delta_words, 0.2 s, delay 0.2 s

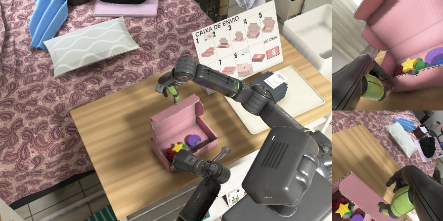R -42 1096 841, 11 99 -12, -64 16 75, 25, tips 15 19 124, 15 75 126, 6 43 74, -10 40 66, -21 39 59. L -16 1295 674, -33 92 23, 75 40 -53, 0, tips 14 -38 123, 17 -50 125, 7 -45 63, -10 -43 56, -22 -42 51. Base. Camera 1347, -4 81 58, 100 5 0

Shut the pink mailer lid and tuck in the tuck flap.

R right 10 down 3 away 7 cw 2 open 1t500500500i500499500m500500499r500500500l500500500 L left 1 up 1 cw 4 open 1t509478491i504519491m500501500r500500500l501501501 B500500500
